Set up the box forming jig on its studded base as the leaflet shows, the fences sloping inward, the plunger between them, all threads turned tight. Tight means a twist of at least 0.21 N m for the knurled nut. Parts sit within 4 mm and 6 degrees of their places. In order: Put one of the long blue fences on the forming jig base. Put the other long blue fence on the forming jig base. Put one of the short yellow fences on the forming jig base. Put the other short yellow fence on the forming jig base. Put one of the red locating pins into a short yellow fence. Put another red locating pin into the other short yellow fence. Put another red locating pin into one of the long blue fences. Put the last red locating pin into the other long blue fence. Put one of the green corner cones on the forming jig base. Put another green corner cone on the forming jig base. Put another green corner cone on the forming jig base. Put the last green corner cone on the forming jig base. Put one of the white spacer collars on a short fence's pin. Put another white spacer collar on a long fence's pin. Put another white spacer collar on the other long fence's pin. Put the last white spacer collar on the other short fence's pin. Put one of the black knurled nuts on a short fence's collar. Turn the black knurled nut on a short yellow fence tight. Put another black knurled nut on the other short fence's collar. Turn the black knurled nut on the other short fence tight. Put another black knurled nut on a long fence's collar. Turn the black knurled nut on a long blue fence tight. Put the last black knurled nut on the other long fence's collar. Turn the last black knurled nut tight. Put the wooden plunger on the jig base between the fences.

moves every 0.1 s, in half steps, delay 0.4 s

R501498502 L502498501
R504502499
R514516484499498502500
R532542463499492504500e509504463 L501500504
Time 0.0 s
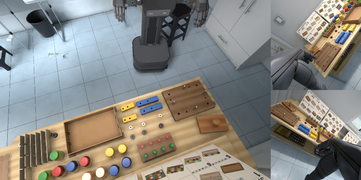C564 R485638443500600500506500400081t513490603i518589604m503590605r489590602l476588586e437624519 L581630420500600500494500600081t513510603i518411604m503410605r489410602l476412586e621605504

R550574439499486504500e515510438
R570604426499482504500e518522419
R586626426499476502500e521532408
R594636438499472498500e521540408
R590628456498472494500e518546419
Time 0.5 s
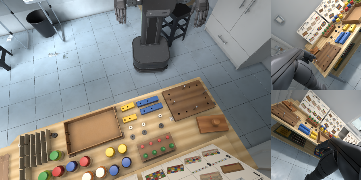C564 R487641440499600500508500400081t513490603i518589604m503590605r489590602l476588586e438623516 L581630420500600500494500600081t513510603i518411604m503410605r489410602l476412586e621605504

R574604475500476494500e514542436
R551568489500484494500e510532458
R526534497
hold
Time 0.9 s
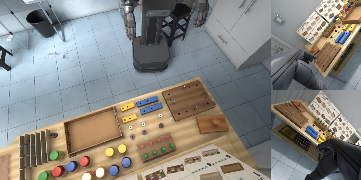C564 R500662427497600500521501402081t513490603i518589604m503590605r489590602l476588586e442628501 L581630420500600500494500600081t513510603i518411604m503410605r489410602l476412586e621605504

hold
hold
hold
hold
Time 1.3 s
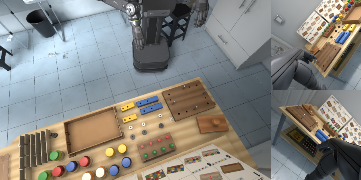C564 R510677423499600501532501405081t513490603i518589604m503590605r489590602l476588586e444633492 L581630420500600500494500600081t513510603i518411604m503410605r489410602l476412586e622605504

R501498504
hold
hold
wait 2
Lr500501500
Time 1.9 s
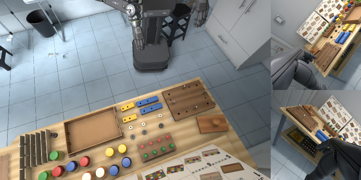C564 R511677423500600500532500405081t513490603i518589604m503590605r489590602l476588586e444634492 L581630420500600500494500600081t513510603i518411604m503410605r489410602l476412586e622605504

Li501500500m501500500r500517501l501507503
Li502500500r501544490l503531505
Lm502500500r502553464l506551488
Lr502536457l505545464
Ll505521461
Ll501503477
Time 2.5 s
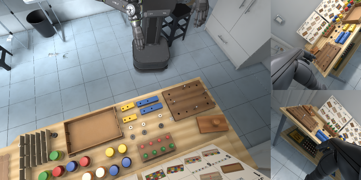C564 R511677423500600500532500405081t513490603i518589604m503590605r489590602l476588586e444634493 L581630420500600500494500600081t513510603i518411604m504410605r490421603l477417588e622605504

Lr500500497l500499493
R502498501 Lr500499496l500500498
R502492501 L501494502r500500498
R502484501e501486498 L501484502r500500498e499488496
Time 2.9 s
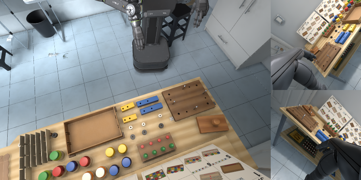C564 R511677423500600500532500405081t513490603i518589604m503590605r489590602l476588586e444634493 L581630420500600500494500600081t513511603i520411604m505411605r492467560l483468554e622605504

R501472502e499474498 L501472502r500500499e499474498
R501460504e499460498 L502460501e501460498
R501450504e500452500 L503450503e499454498
R501440502e502448499 L502440501e497452497
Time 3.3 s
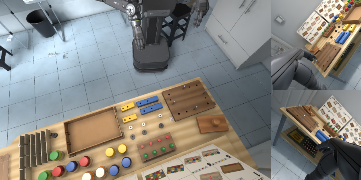C564 R511676423500600500532500405081t513490603i518589604m503590605r489590602l476588586e444634492 L581630420500600500494500600081t513511603i520411604m505411605r492467557l482467551e621605504

R501438502e502448499 L501438502e495450497
R501442502e502448499 L501442502e497450497
R501446502e501448498 L501448504e499450498
R501448502e501450498 L501448504e499450498
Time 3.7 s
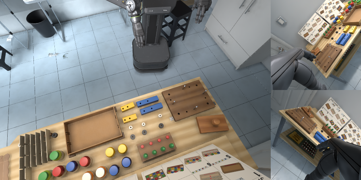C564 R511669423500600500532500405081t513490603i518589604m503590605r489590602l476588586e444627493 L581622420500600500494500600081t513511603i520411604m505411605r492467556l482467551e621599504

R502448501e501450498 L501448502e499450498
R501446502e501448498 L501446502e499450496
R501446502e502448499 L501446502e499450496
R501448502e502450499 L503448503e499450498
